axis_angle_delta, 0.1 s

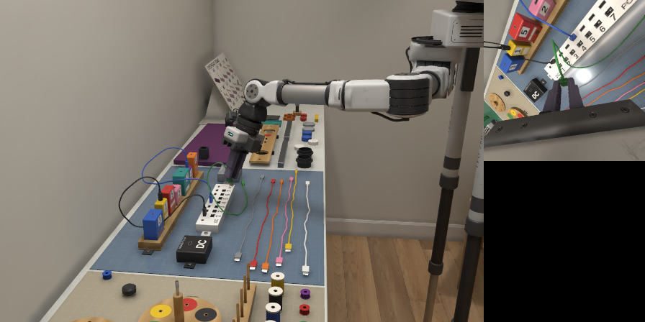R 769 234 898, 33 15 -93, -52 -80 -31, 14. Base. Camera 552 1435 1381, 15 -93 -34, -99 -15 -2

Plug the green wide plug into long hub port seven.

position: 0.8 -5.1 0.7; rotation: -0.58 -0.60 0.55 12.6; gripper: 0.0
base: 0.0 0.0 0.0
